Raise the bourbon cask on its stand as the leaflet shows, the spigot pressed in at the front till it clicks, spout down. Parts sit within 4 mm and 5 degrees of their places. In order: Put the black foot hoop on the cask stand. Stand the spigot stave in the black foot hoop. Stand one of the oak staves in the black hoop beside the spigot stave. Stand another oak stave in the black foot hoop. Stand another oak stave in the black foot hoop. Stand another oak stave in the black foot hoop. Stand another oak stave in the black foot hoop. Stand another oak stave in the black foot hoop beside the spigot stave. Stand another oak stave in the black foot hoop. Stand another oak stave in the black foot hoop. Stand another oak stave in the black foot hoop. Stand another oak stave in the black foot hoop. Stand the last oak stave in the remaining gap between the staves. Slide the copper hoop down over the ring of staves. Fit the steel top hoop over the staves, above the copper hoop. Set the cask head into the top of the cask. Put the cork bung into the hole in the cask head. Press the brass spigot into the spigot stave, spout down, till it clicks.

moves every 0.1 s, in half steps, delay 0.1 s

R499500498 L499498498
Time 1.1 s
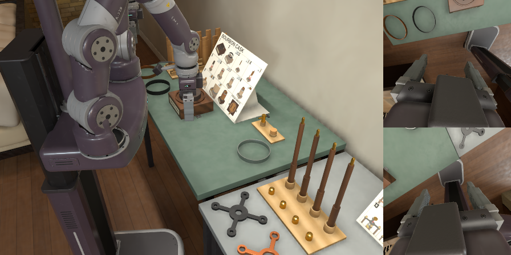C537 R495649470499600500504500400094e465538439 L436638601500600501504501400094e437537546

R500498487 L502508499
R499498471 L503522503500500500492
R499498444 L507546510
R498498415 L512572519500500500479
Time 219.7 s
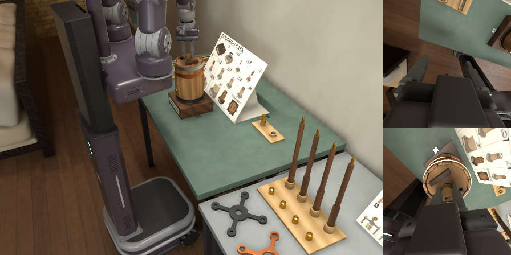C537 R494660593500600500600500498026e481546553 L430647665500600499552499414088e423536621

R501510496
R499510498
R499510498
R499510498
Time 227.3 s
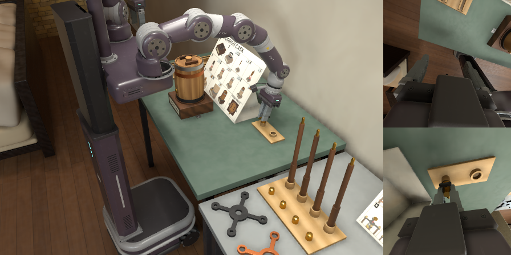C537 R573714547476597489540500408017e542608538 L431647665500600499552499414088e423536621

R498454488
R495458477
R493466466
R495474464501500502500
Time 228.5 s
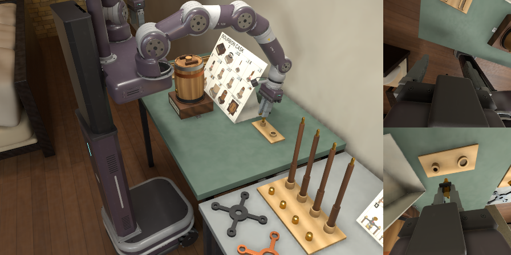C537 R569704538475596490540500408017e537595531 L428647663500600499552500414088e418536619

B453506500
B445507500
B439508500
B436508500
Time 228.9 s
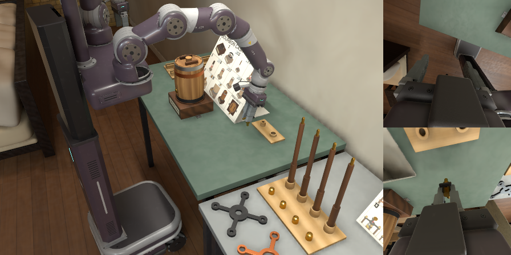C537 R550703529476597490540500408017e523594525 L408647655500600500552500415088e403536612

B436508500
B438508501
B441508501
B448507500
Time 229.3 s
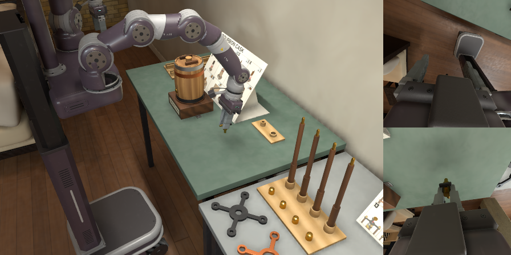C537 R525703519476597490540500408017e498595514 L384647644500600499552499415088e379536602

B457505500
B469504500
B481503500
hold
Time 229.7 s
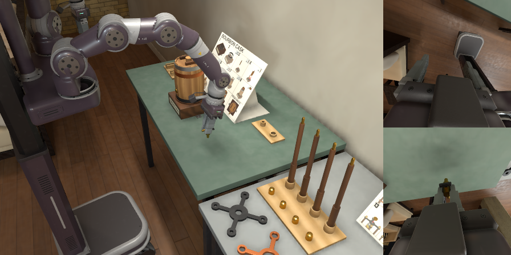C537 R509703512477597490540500408017e481595507 L368647637501600500552499415088e362536594

hold
hold
hold
hold
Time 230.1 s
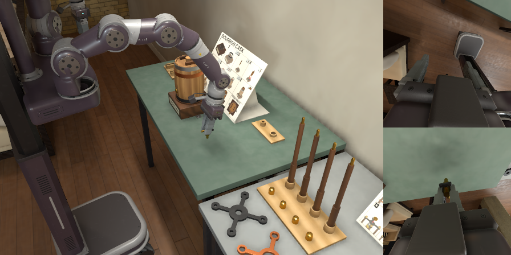C537 R510703512476596490540500408017e479595506 L369647637500600499552499415088e360536593

hold
hold
hold
hold
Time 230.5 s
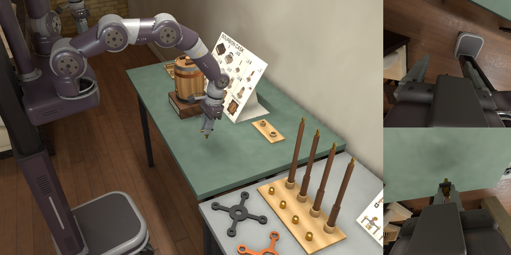C537 R509703512476597490540500408017e479595506 L368647637500600500552499415088e360536593

hold
Re507494502 Le500502500
hold
Re509494503 Le500502500
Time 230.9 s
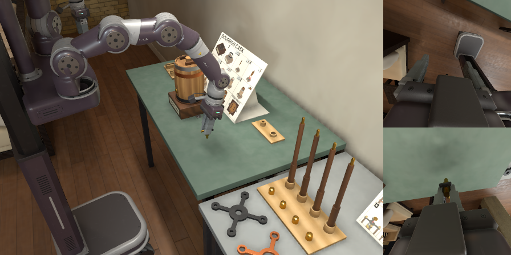C537 R509703512476597490540500408017e480595506 L368647637500600499552499415088e360536593

hold
hold
R489494512503500491500
R478486528508502479500
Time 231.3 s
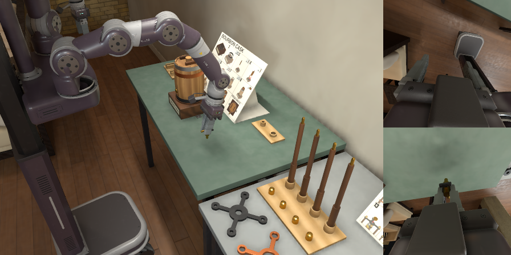C537 R509703512477597490540500408017e481594506 L368647637500600499552499415088e360536593

R456478554514500466500
R439472572520498458500
R442476563518498465500
R457484543514496479500
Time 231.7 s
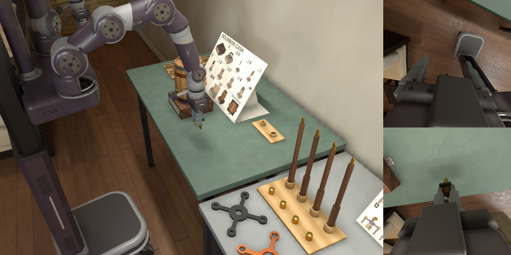C537 R498699525505600502540499409017e472577514 L368647637500600499552499415088e360536593

R471490528508496485500
R473492528510496484500
R469492533510496486500
R462490538512494484500
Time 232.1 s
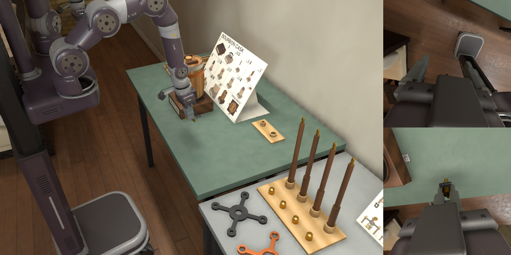C537 R493697531515598508543500410017e468574517 L368647637500600499552500415088e360537593

R442490561521490474500
R420488584531484465500
R410486600539480464500
R413488603541478464500
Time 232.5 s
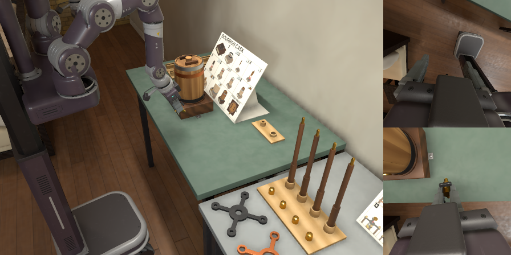C537 R480695545534591525551505414017e460573527 L368647637500600500552500415088e360536593

R431494592527482454500
R449496577515490441500
R464494572513502437500
R473492572523512440500
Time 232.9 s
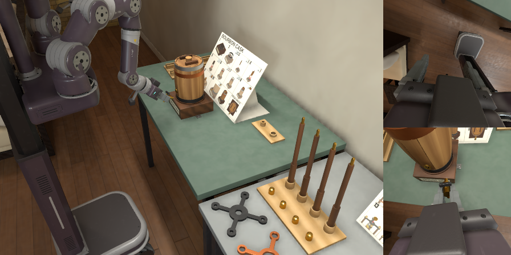C537 R468694564559568543561498420017e442585547 L368647637500600500552500415088e360536593

R480494567531522446500e384606592 Le500502500
R487496559533528454500e403600571 Le500504500
R494500542529526466500
R497500524523520480500
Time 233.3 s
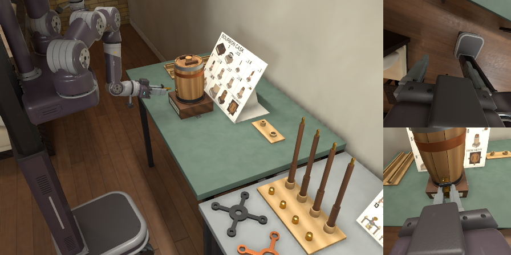C537 R465693578585532542545495411017e419604563 L368647637500600500552500415088e360537593

R499500509512510492500
hold
hold
hold
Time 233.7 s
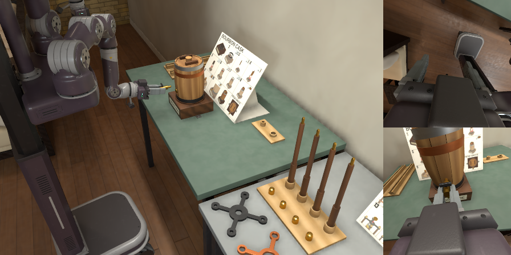C537 R465693580589524538539499408017e413611565 L368647637500600499552499415088e360537593

hold
hold
hold
R501498497
hold
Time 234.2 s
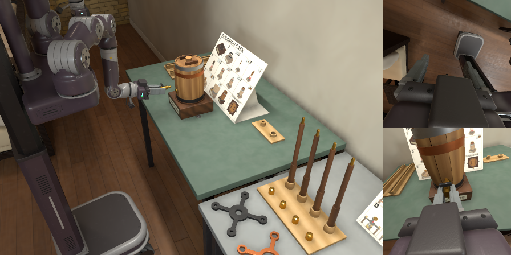C537 R465693580589525538539499408017e413611565 L368647637500600499552499415088e360537593

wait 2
R501500497
R502504499
R504508499
R504508499
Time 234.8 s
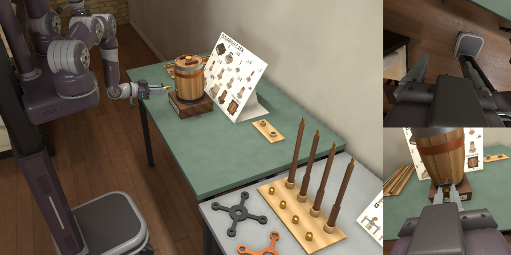C537 R465694580589525538539499408017e414611564 L368647637500600499552499415088e360537593

R504508501
R504508499
R504508499
R504508499502502499500
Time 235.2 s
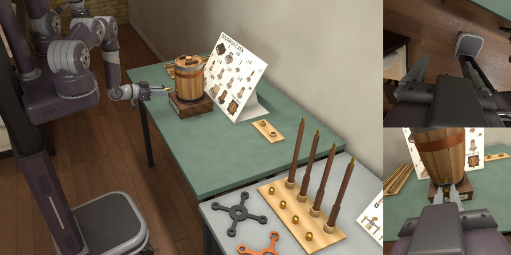C537 R466696581589525538539499408017e415613564 L368647637500600499552499415088e360537593

R504508501
R504508499
R504508499
R504508499
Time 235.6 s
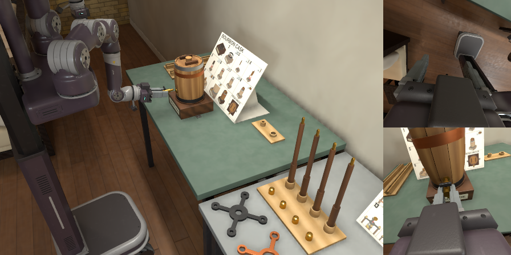C537 R467698581590524537538500408017e415616564 L368647637500600499552499415088e360537593

R504506501
R504506501
R507504502
R509500501
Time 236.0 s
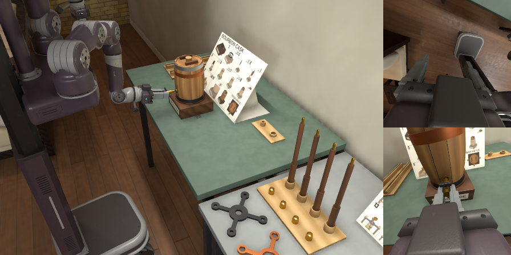C537 R468700582590524537538500408017e416618564 L368647637500600499552499415088e360537593

R509498501
R509498503
R509498503
R509498501
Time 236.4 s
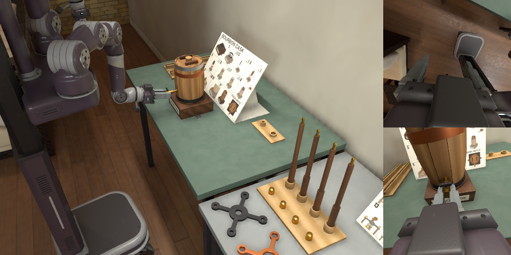C537 R470700582590524537538500408017e418618563 L368647637500600499552499415088e360537593

R509498501
R511496503
R509496501
R506498500
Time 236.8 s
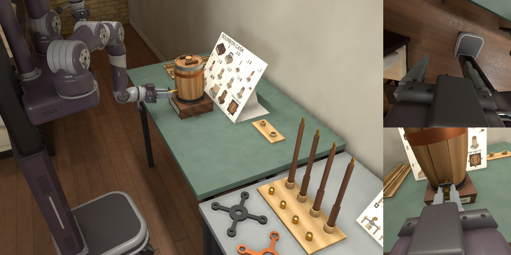C537 R472700584590524537538500408017e420618563 L368647637500600499552499415088e360537593

R506498500
hold
R506498500
R509498501
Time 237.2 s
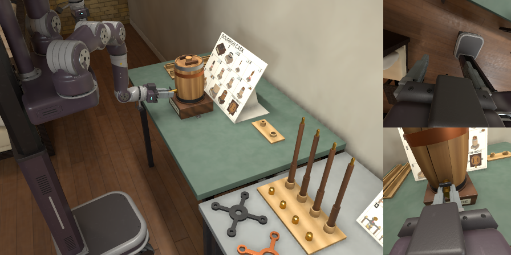C537 R473700584589524537539500408017e421618563 L368647637500600499552499415088e360537593

R511498503
R511498503
R514498504
R516498503
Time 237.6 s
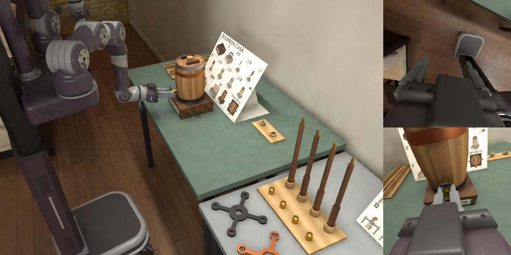C537 R474700584589525537539499408017e422618563 L367647637500600499552499415088e360537593

R516498505
R502500499
hold
R504500499
